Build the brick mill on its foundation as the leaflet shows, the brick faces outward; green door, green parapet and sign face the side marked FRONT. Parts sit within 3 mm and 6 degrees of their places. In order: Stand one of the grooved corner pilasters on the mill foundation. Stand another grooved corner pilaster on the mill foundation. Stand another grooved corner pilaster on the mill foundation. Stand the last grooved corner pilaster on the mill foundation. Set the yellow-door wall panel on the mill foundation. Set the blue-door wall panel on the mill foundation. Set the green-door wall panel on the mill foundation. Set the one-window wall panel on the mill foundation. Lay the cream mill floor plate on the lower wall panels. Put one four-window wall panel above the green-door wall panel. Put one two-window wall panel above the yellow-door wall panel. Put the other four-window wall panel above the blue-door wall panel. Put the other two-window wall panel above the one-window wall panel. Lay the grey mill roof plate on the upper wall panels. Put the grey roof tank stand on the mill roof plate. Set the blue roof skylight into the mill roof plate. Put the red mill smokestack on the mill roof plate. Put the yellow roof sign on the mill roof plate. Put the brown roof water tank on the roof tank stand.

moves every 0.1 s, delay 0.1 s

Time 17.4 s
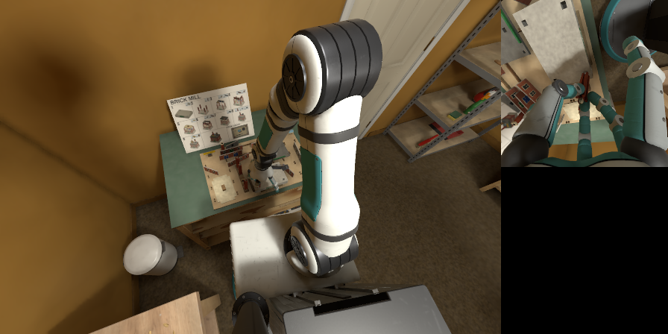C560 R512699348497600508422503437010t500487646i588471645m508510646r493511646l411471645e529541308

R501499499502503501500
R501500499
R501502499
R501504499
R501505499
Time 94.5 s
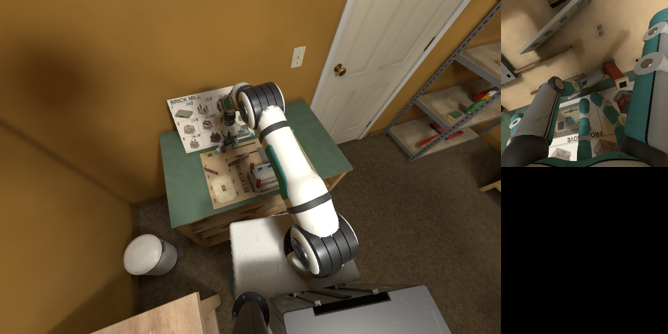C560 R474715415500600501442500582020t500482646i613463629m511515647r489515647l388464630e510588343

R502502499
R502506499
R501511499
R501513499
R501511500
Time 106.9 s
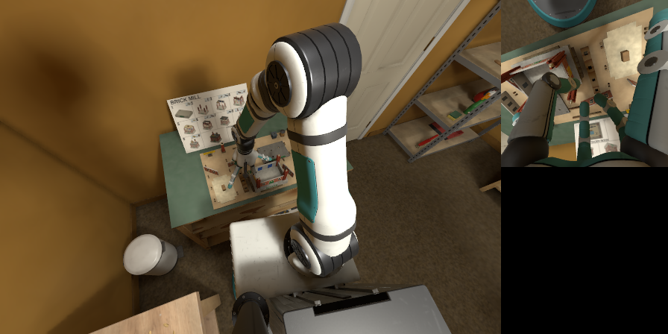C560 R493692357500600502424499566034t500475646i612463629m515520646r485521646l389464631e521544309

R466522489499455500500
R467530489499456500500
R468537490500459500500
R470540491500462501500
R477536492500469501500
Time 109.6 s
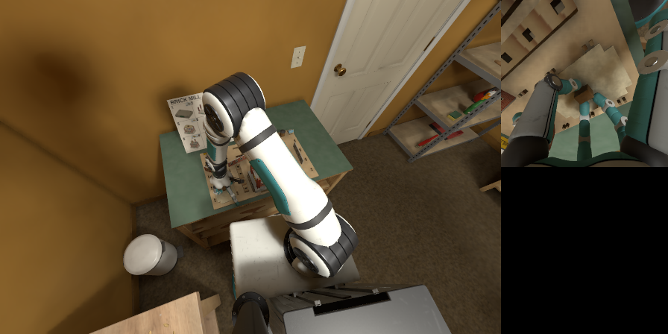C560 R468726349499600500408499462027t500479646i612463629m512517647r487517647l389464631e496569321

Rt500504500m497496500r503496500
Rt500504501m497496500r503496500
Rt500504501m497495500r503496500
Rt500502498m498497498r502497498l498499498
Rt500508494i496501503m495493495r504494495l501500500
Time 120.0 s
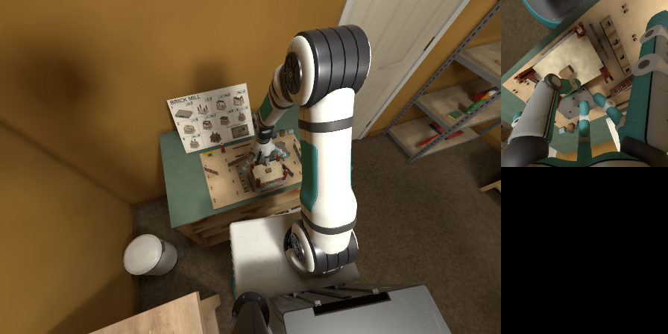C560 R511692375501600500459501591031t500477647i610464632m514518646r486519647l389464631e528548319

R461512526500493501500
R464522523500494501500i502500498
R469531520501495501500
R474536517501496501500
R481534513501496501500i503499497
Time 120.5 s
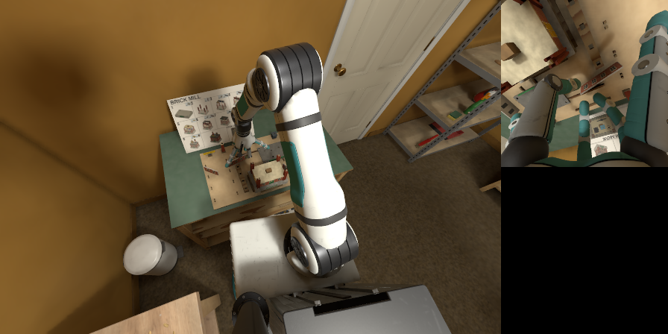C560 R491703387501600500449501586031t500477647i611464631m514518646r486519647l388463629e517563330

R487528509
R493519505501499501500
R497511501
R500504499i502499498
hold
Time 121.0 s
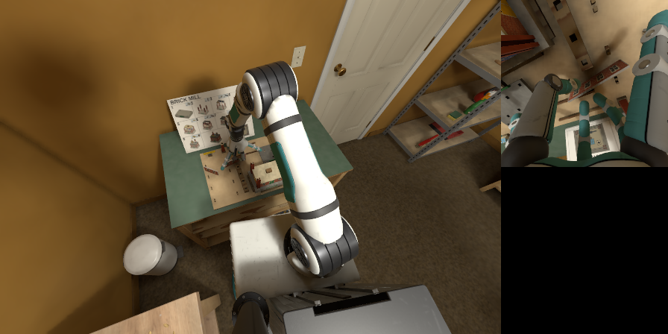C560 R485715390500600500447500585031t500477647i612464630m514518646r486519647l388463629e513571335

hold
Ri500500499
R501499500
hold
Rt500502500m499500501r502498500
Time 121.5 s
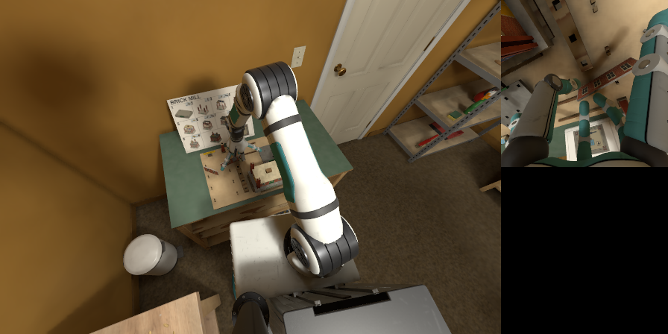C560 R485715391500600500447500585031t500477647i610464632m514518646r486519647l388463629e513571335

R501496499t500505500i503499497m497497501r503496500
R500494500
R498493501t500502499m499498499r502498499
R496494503t500507497i502499498m496495497r504494497l502501502
R495498504500501501500t500501500i504499496m499499500r501499500l499500500
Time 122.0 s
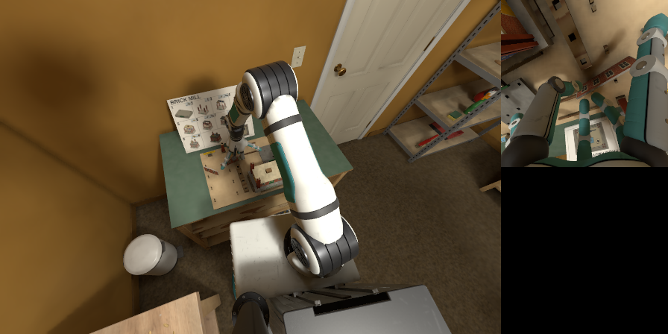C560 R484713391500600500447500585022t500482646i609464632m511516646r489515647l388463629e513570334

R495503504
R497504502i504499496
R499504500i502499498
hold
hold
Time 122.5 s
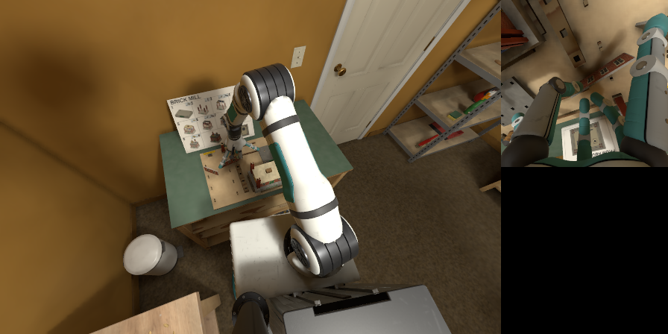C560 R482715392500600500448500585020t500483646i609465633m511515647r490514647l388464630e512572335

Ri504499496l498499498
hold
hold
R501497499i502499498l500500499
R500494499499500501500
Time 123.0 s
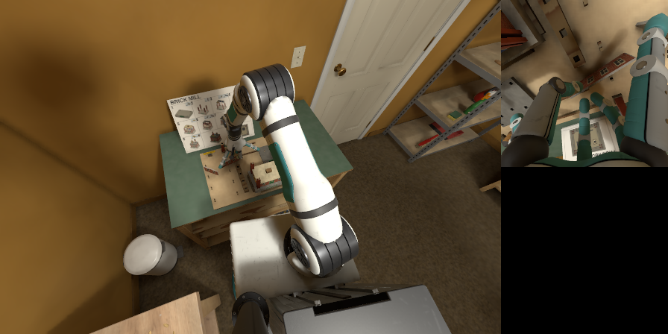C560 R482714392499600500448499585020t500483646i609465632m511515647r490514647l387463629e512572335

R499493498498500503500
R499495497497500505500i504499496
R498499497496500506500l500500501
R498502497497500506500
R499504498498500505500l500500501
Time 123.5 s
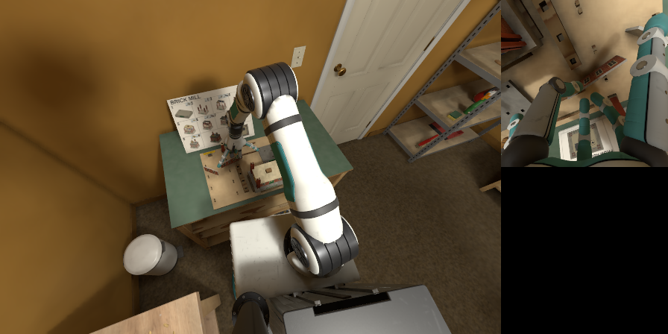C560 R480713391492600495448500585020t500483646i610465632m511515647r490514647l387463629e514572336

R500505499
hold
Rl499500499
hold
hold
R501496499l498499498
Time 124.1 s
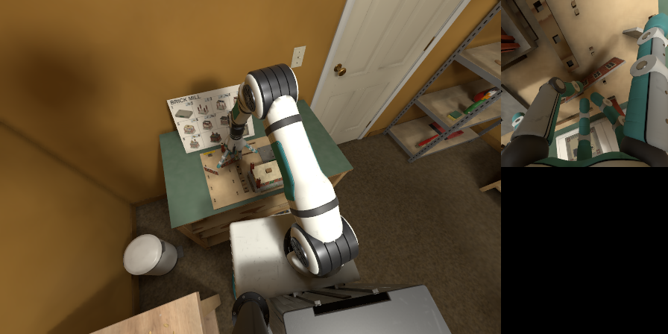C560 R480715391489599494448500585020t500483646i610465632m511515647r490514647l389464631e514573337

R500493498501499499500
R498492497502496497500
R496494496503494495500
R495499496504493494500
R495503496504493494500
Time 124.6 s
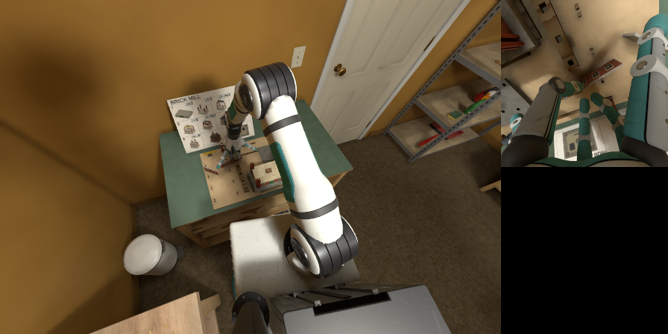C560 R478713390496600498441499581020t500483646i610465632m511515647r490514647l387463629e511571334

R497505497503496496500
R499505498501498498500
hold
hold
hold
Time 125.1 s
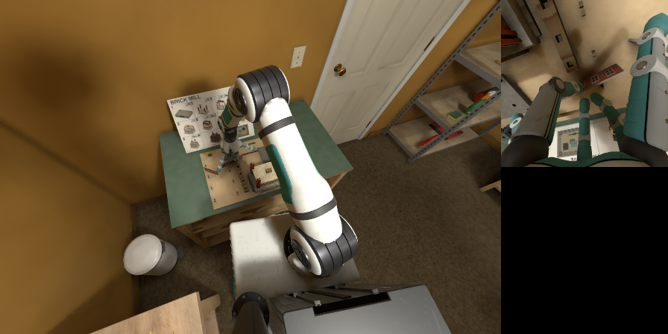C560 R478715390500600500438500578020t500483646i610465632m511515647r490514647l387463629e509572334

R501499499
hold
R501502499
R501506499
R501511500
R501513500
R501512499
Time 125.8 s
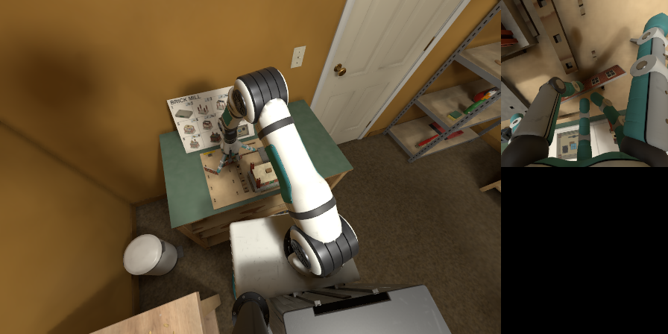C560 R477718390500600500438500578020t500483646i610465632m511515647r490514647l387463629e508576336

R501508499
hold
R501500499
hold
hold
Rt500501500i503499497m499498500r501498500
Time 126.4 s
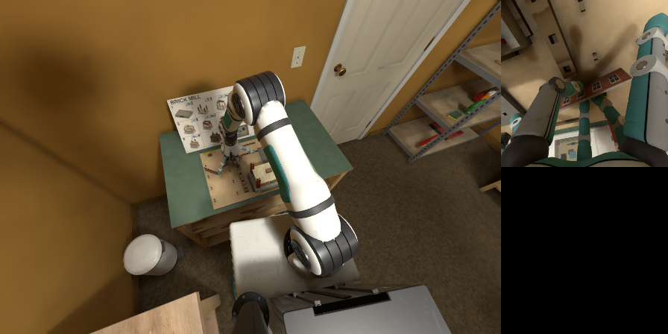C560 R477722390500600500438500578020t500483646i610465632m511515647r490514647l387463629e508577336

Rt500505500m497495500r503496500
Rr503495500
Rt500505500m496495499r503495499
Rt500505500m496495499r504495499
Rt500505500m496496500r504496500
Rt500505500m497496500r504496501
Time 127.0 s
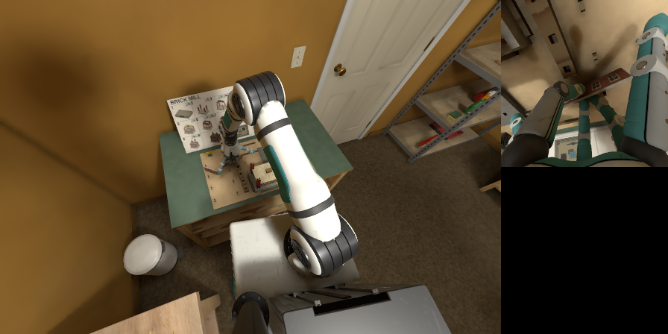C560 R477722390500600500438500578006t500490647i610465632m507509647r493508647l387463629e508577336

Rt500501500m498498499r505495502
Rt500504497i502499498m497496496r503497496l501500501
Rt500507495i499500500m495494495r505494493l504501504
Rt500509495i496501503m494493495r505494492l507503507
Ri494502505l507503506
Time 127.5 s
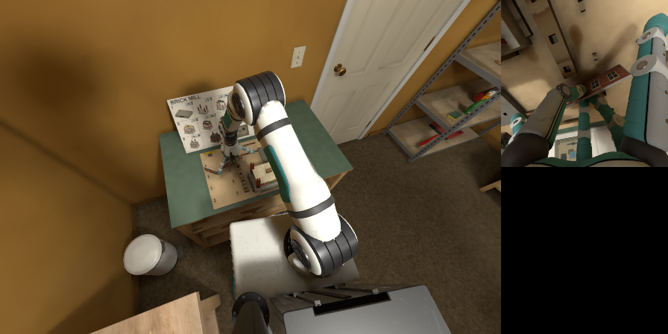C560 R477722390500600500438500578003t500491646i608465634m507508647r494507648l389464631e508577336

Ri496501503l508503506
Ri498501502l505502504
hold
Ri499500500m494493495r505494496l500499500
R501495499
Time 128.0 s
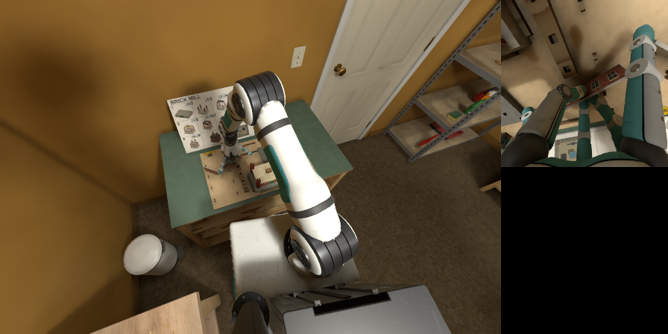C560 R477722390500600500438500578003t500492646i601467640m506508647r494507648l400468640e508577336

R502490499i498501501
R504483497i495502503
R508477495500501500500
R513471491501502500500i495502503m493492494r505495496l500501500
R519467487500503500500
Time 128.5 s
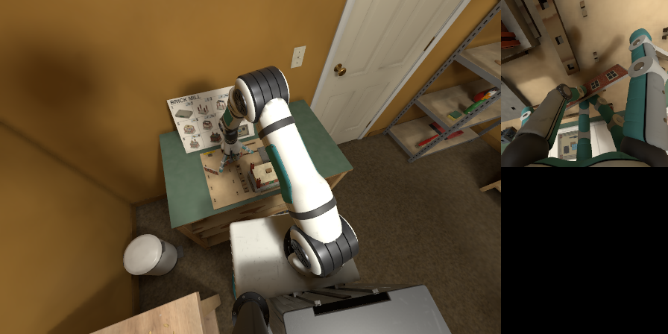C560 R479714388500600500439500579003t500492646i595469642m506508647r494508648l400467640e511569332

R524466483500504500500i497501501
R528466481500505500500r506493495l501500501
R530467480499505500500i498500501l502500501
R530467480499505500500i497501501
R530470480499505500500
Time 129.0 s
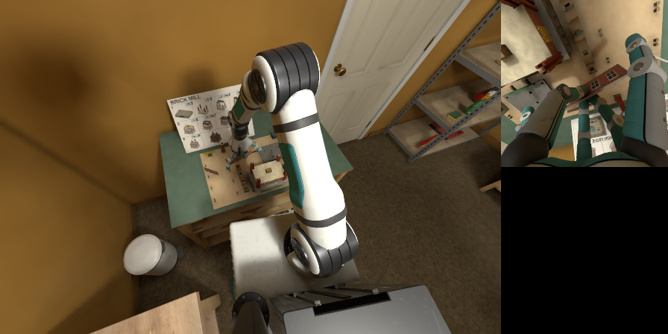C560 R493696380499600501445499584003t500492646i591470644m506508647r494507648l402468641e522552321

R531473479500505500500l502501501
R534480477500506499500
R537486475499506499500l502501501
R539492474499506500500l503501501
R539496474500507500500
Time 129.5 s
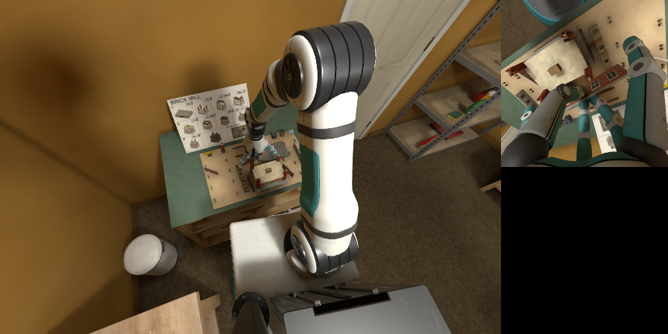C560 R511686369500600500454499589003t500492646i589471645m506508647r494507648l405469643e533541309

R538499474500507500500l503501501
R535501476499506499500l504501502
R528504481500504499500
R521506486500503500500
R512506492
